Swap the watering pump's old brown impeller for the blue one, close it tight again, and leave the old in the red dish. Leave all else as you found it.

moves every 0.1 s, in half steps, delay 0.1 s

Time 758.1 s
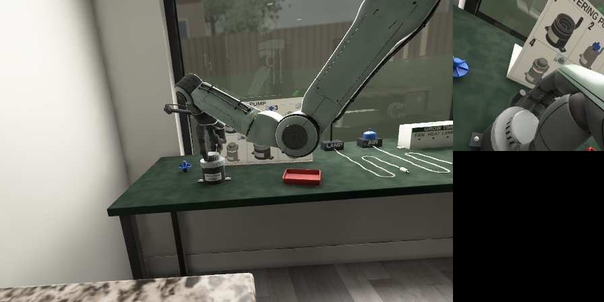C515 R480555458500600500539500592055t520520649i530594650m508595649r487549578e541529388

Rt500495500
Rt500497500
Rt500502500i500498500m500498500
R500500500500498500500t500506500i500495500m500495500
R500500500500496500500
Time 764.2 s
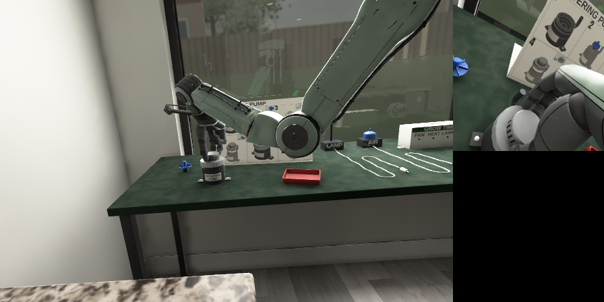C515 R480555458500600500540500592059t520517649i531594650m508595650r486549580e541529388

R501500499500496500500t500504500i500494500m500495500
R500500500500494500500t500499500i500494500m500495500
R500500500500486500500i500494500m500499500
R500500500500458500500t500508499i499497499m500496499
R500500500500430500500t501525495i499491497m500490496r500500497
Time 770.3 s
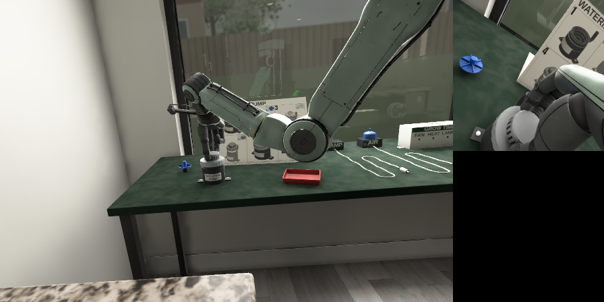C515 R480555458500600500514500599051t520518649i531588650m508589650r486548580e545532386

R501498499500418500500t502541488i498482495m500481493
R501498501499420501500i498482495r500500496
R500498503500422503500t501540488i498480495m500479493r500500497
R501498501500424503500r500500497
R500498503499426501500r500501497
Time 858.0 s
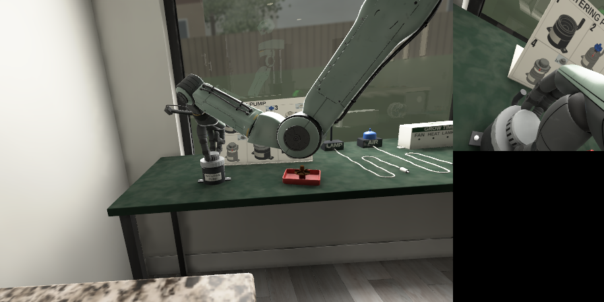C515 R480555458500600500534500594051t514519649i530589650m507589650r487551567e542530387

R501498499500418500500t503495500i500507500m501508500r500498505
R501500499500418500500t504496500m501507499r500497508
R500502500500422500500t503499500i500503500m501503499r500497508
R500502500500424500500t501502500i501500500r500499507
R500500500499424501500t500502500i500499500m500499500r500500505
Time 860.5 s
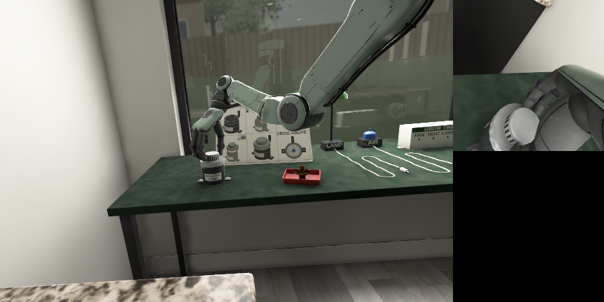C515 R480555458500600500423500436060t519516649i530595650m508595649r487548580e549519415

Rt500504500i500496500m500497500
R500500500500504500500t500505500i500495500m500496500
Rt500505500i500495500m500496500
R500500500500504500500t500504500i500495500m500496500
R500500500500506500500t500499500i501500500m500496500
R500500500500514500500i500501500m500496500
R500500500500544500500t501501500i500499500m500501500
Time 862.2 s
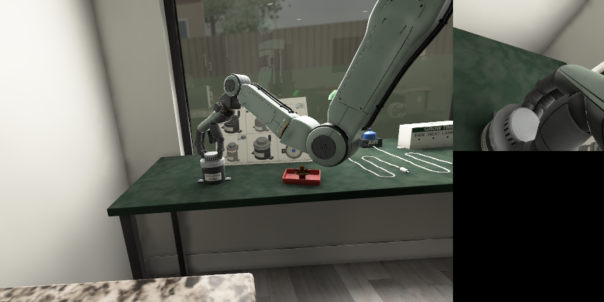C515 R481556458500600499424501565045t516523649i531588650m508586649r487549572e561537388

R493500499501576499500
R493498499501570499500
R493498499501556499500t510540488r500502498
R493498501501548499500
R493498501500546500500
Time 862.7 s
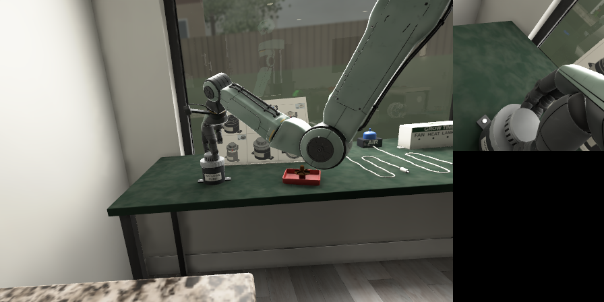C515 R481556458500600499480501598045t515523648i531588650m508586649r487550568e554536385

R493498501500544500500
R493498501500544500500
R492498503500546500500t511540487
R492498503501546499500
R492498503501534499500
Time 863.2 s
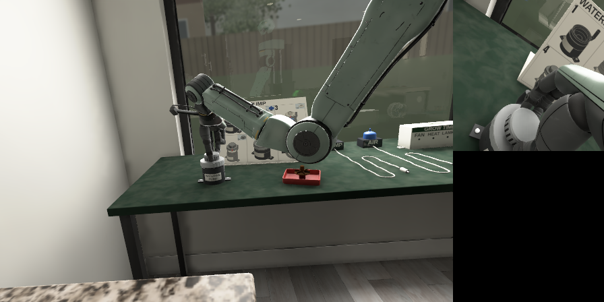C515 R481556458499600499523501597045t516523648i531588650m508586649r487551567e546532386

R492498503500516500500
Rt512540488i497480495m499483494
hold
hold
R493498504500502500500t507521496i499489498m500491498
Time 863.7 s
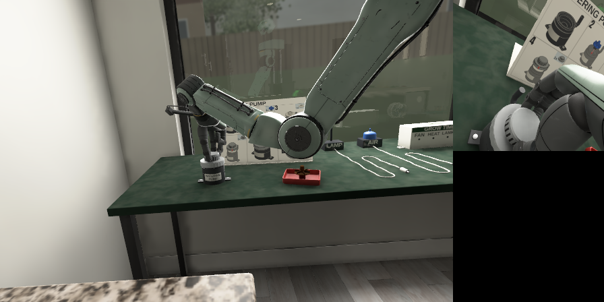C515 R481556458500600500538500592045t516523648i531588650m508586649r487551567e542530387

R493498504500504500500t499500500i501500500m501500500
R493498504500504500500m501501500
R493498501500496500500t501500500i500501500
R494500500500464500500t502501500i500501500m500501500
R497500500500432500500t502500500i500502500
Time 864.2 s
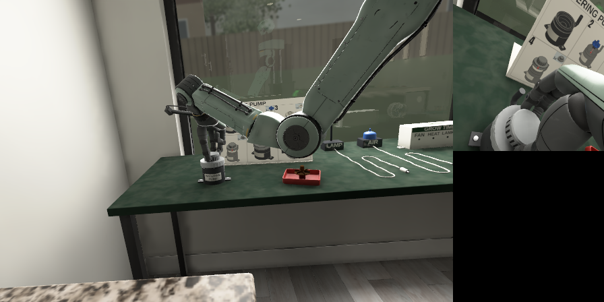C515 R481556458500600500539500592050t513520648i531589650m508588650r487551567e542530387

R500498500500418500500t502497500i500505500m500504500r500500501
R501500501500416500500t502494500i500507500m500507500r500498506
R501500501500436500500t503496500i500505500m500507500r500497508
R500500500499470501500t502499500i500501500m500503500r500497508
Rt501502500r500499506
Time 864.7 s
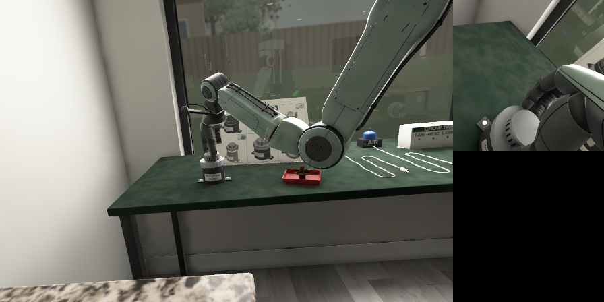C515 R480556458501600500477500597060t517515649i531595650m508594650r487550571e554536385

Rr500500504
hold
R501500501500502500500t501504500i500497500m500497500r500500502
R501500501500504500500t500505500i500495500m500495500r500500501
R500500500500504500500i500495500
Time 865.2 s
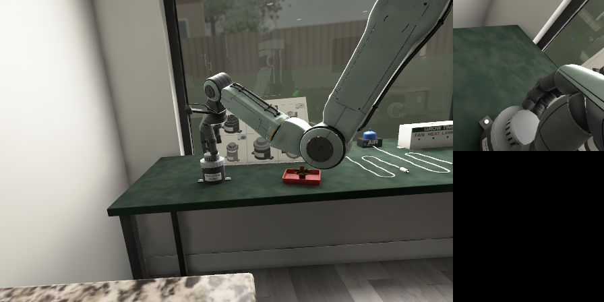C515 R480556458500600499470501595060t519517649i531595650m508596650r487548579e555537385

R500500500500504500500t500499500i500495500m500495500
R500500500500506500500i500495500m500495500
R500500500500508500500i500495500m500495500
R500500500500512500500t501501500i500499500m501500500
R499500499500520500500t501516498i499494499m500494498r500500498
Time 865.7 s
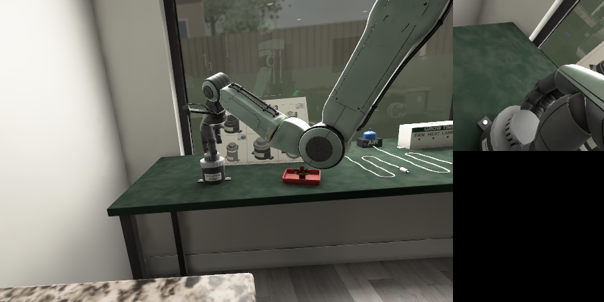C515 R480556458500600499476501597052t519517649i531587650m508588650r487548580e554536385

R499500499500530500500t503530494i498487497m500488496r500500496
R500500500501540499500t504540490i498481495m499481494
R501500501501544499500t506538490r500500496
R501498501500546500500t507540489i497479494m499479493r500500497
R503498500499546499500t509539489r500500497
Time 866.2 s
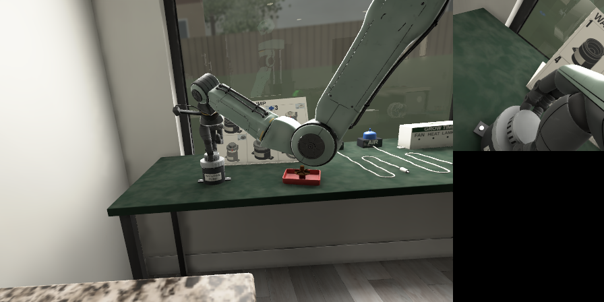C515 R480556458500600500506500600046t515521648i532585650m508587650r487548576e549534385

R503498500499546499500t511539489i496480495r500501497
R503498500500536500500
R501498499500518500500t513539489r500501497
hold
Rt514540489r500501497
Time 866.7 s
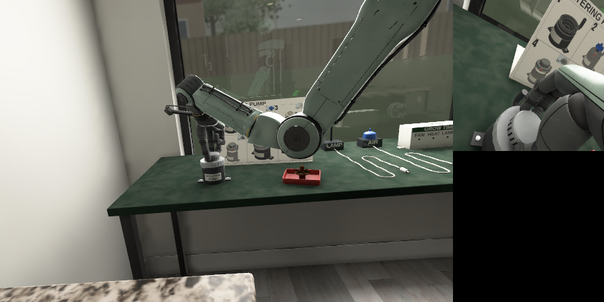C515 R480556458499600500537500593046t513521648i532585650m509588650r487549571e542530387

hold
R501498499499504499500t507521497i498490498m499489497r500500499
R501500499499506499500t499500500i500499500m500499500r500499502
R501500499500508500500i500501500m500501500r500499502
Rt501500500
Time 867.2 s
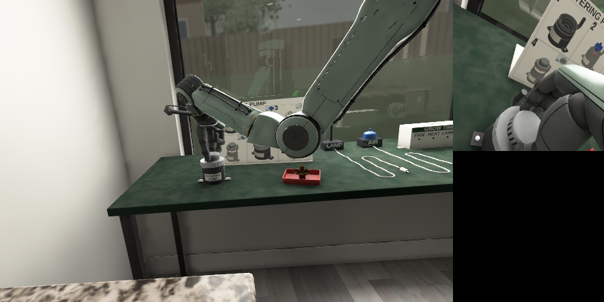C515 R480556458500600500538500592048t513520648i532585650m508588650r487550569e541529387

R501500499500484500500t501500500i499501500m500501500
R501500499500446500500t501499500i500501500
R500500500500422500500t500496500i500504500m500505500
R500500500500418500500t503495500i499509500m500508500r500499504
R500498500500424500500t505497500i499507500m500506500r500499507
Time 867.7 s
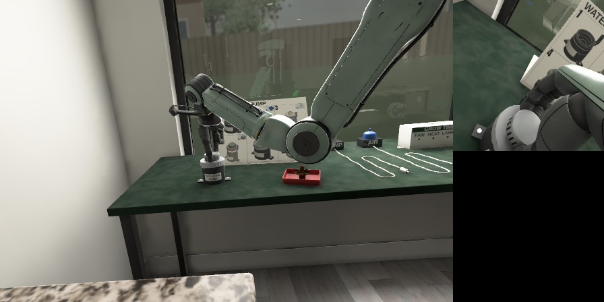C515 R480556458500600500507500600053t514517648i532589650m509591650r487549570e548534385

R500498500500452503500t505500500m500502500r500499507
Rt503502500m500499500r500500505
R500500500r500500503
R500500500500500500500m500499500
hold
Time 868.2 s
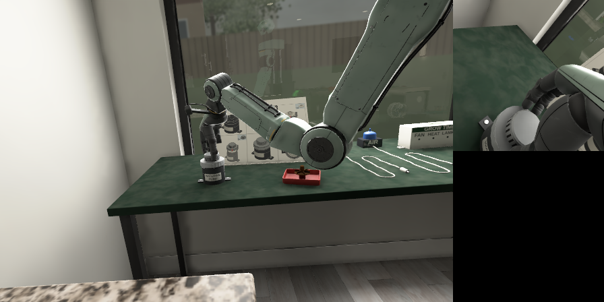C515 R480556458500600500470500595061t519516648i531595650m508596650r487548579e555537385

Rt500502501i499498500m500498500
R500500500500502500500t500505501i499494500m500494500
R500500500500504500500t500505500
R500500500500504500500t500500499i500494500m500494500
R500500500500504500500i500494500m500494500
R500500500500506500500i500494500m500494500
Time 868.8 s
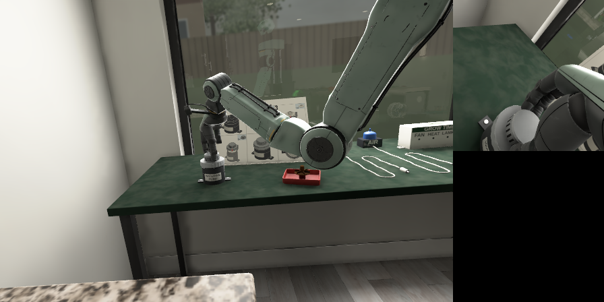C515 R480556458500600500472500596052t519519649i530589650m508590650r487548579e555537385

R500500500500510500500t501508500i500497499m500497499
R501500499500518500500t502524497i499491498m499491497r500501497
R501500499500526500500t504538491i498485496m499485494r500500496
R500500500500534500500t506540489i498481495m499482493
R501498501500542500500t508541489i498479495m499479493r500500497
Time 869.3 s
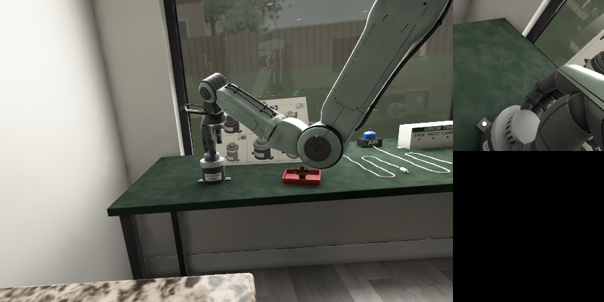C515 R480556458499600500486500599047t516521648i531586650m508587650r487549577e553536385

R501498501499546499500t512540489r500500497
R504498501499548499500t516540489r500500497
R506498500500550497500t521541489i496483495m498478492r500501497
R506498500500548497500t525541489m497477492r500501497
R507498499499534499500t529541489r500501497
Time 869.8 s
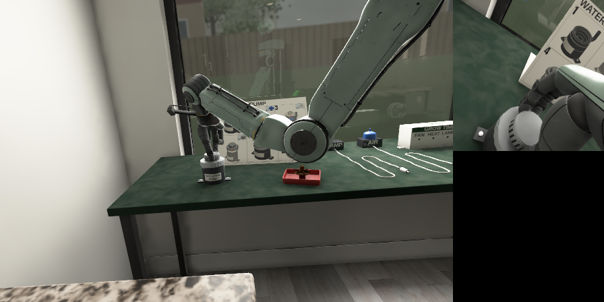C515 R479556458499600500520500598044t503523647i533582650m510588650r487548573e545531386

Rt530541488m496475491r500501497
hold
Rt529541488i495485496r500501498
Rt520531493i497489497m497480494
R511498497499506499500t507511499i499496499m499493498r500500501
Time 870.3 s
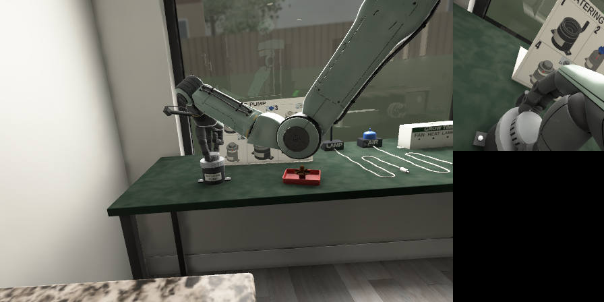C515 R479556458499600501534500594044t509523648i533581649m510590650r487550568e542530387

R511494497499504499500t499500500i500500499m500500501
R510482499t500499500i500501500m500501500
R510466499499506501500
R513450496501504507500t499501499i499499499m500501499
R523444492503502514500t499498500i499501500m500503500
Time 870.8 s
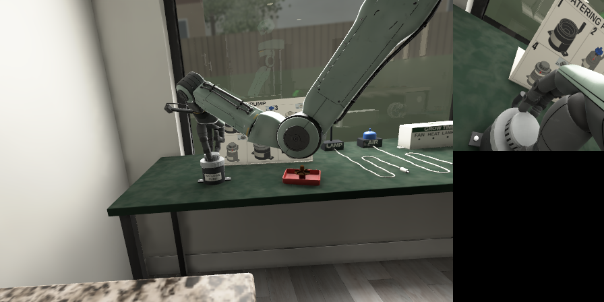C515 R480552458499600500535500594049t509520648i534584650m511591651r487550569e542530387

R537450486507500521500t505496500i499509500m499506499r500498505
R551458483510500530500t508494501i498512501m498508500r500499506
R559464480511500531500t508493501i498513501m498509500r500499507
R562468477511500531500t505492501i499512500m499510500r500500506
R562472477511500531500t503491500i499512500m499510500
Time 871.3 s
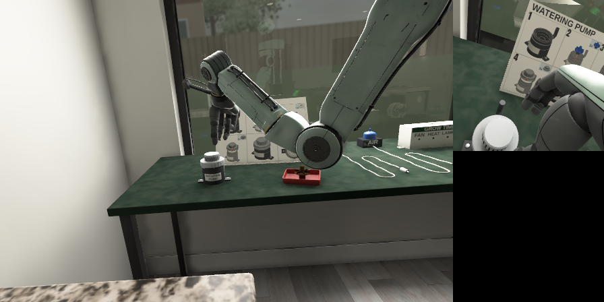C515 R490539455477597508535500594064t516515648i532595650m509600650r487549575e554537382

R562474477510500533500t502490500i499511500m500511500r500500503
R562474478511500534500i499508500m500507500
R562474478513500533500t501495500i500504500m500503500
R564474479511500531500m500499500
R557476480510500530500m500498500
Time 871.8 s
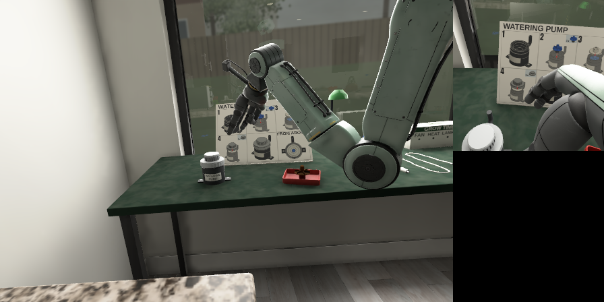C515 R506530449448584519535500594090t519502649i530610650m508613650r487549580e577545369

R534484489507500518500
R510496496
hold
R497502500500500500500
hold
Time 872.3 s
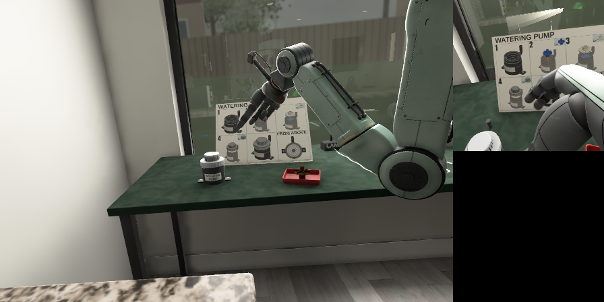C515 R513527446437574523534500594090t519501649i531610650m508611650r487549580e588547361

hold
hold
hold
hold
hold
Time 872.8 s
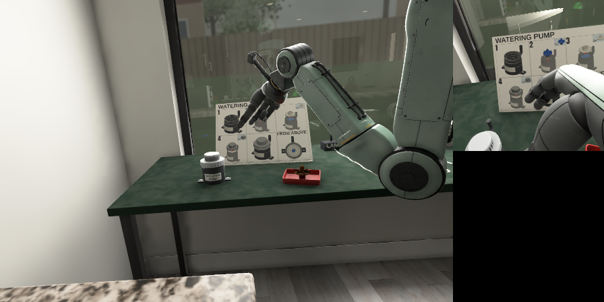C515 R514527446437574523534500594090t519501649i531610650m508611650r487549580e588547361

hold
hold
hold
hold
hold
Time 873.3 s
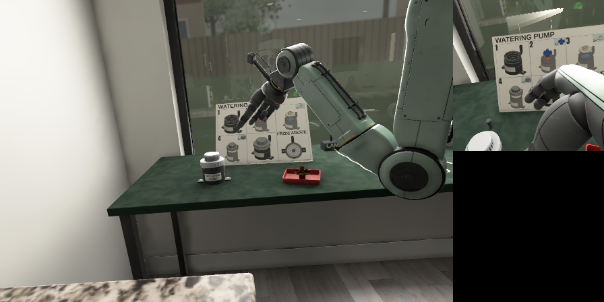C515 R514527446437574523534500594090t519501649i531610650m508611650r487549580e588547361

hold
hold
hold
hold
hold
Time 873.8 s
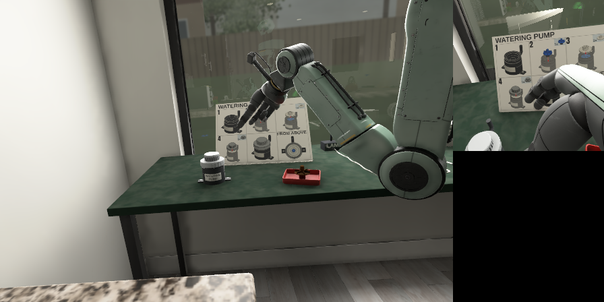C515 R514527446437574523534500594090t519501649i531610650m508611650r487549580e588547361

done
